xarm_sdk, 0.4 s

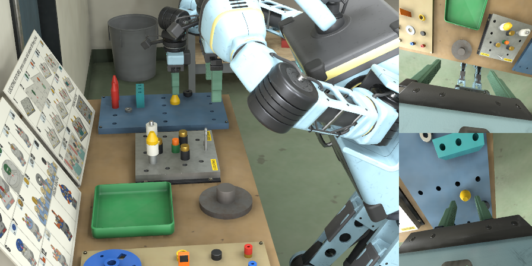R 461 -351 53, 1 0 -100, 0 -100 0, 43. L 401 163 281, 0 0 -100, 0 -100 0, 110. Base. Camera 541 1476 855, -7 -88 -46, -100 9 0
right.set_servo_cartesian([460.8, -351.4, 52.9, 179.7, -0.6, -0.3])
right.set_gripper_position(331)
left.set_servo_cartesian([400.6, 163.0, 280.8, 179.9, 0.0, 0.1])
left.set_gripper_position(850)
base.move(0.0, 0.0, 0.0)

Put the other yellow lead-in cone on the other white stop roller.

right.set_servo_cartesian([462.3, -351.8, 27.3, 179.9, 0.1, -0.3])
left.set_servo_cartesian([400.6, 162.9, 280.7, 180.0, 0.0, 0.1])
base.move(-0.1, 0.1, 0.0)
